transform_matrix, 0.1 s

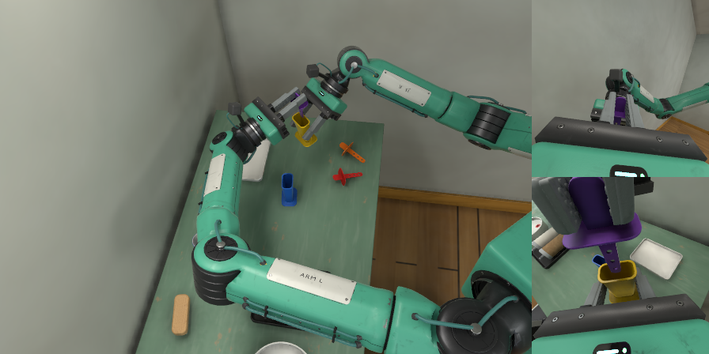R 702 110 164, 0 77 -64, 100 0 0, 45. L 704 111 285, 1 -97 22, -100 0 1, 17. Camera 26 546 1140, 51 -24 -82, -55 -83 -11
right matrix: -0.002 1.000 0.000 0.702 0.638 0.001 0.770 0.110 0.770 0.001 -0.638 0.164; gripper: 0.045
left matrix: 0.010 -1.000 0.005 0.704 0.223 -0.003 -0.975 0.111 0.975 0.011 0.223 0.285; gripper: 0.017

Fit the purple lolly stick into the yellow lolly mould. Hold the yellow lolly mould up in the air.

right matrix: -0.003 1.000 0.001 0.701 0.609 0.001 0.793 0.109 0.793 0.003 -0.609 0.164; gripper: 0.035
left matrix: 0.005 -1.000 0.004 0.703 0.198 -0.003 -0.980 0.108 0.980 0.006 0.198 0.284; gripper: 0.000
